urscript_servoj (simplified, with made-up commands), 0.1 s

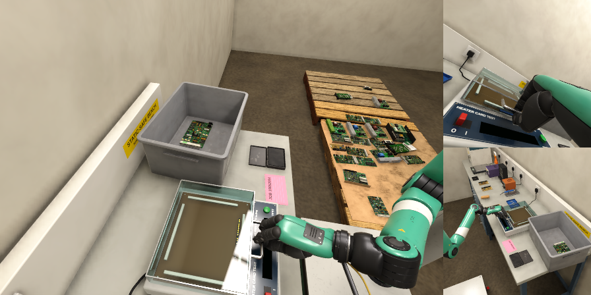R joints -48 1 108 -63 -74 63, 585 250 99, 54 -17 -83, 79 -25 56, 0, tips 21 49 152, 25 66 155, 9 56 79. Camera 672 499 652, 9 -71 -70, -99 -16 4
servoj([-0.8291, 0.0168, 1.8882, -1.1004, -1.2961, 1.1016])
rq_move(255)
set_thumb([0.021, 0.049, 0.152])
set_index([0.025, 0.066, 0.155])
set_middle([0.009, 0.056, 0.079])

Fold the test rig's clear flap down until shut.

servoj([-0.8307, 0.0167, 1.8776, -1.0991, -1.2964, 1.1073])
set_thumb([0.025, 0.059, 0.148])
set_index([0.028, 0.052, 0.150])
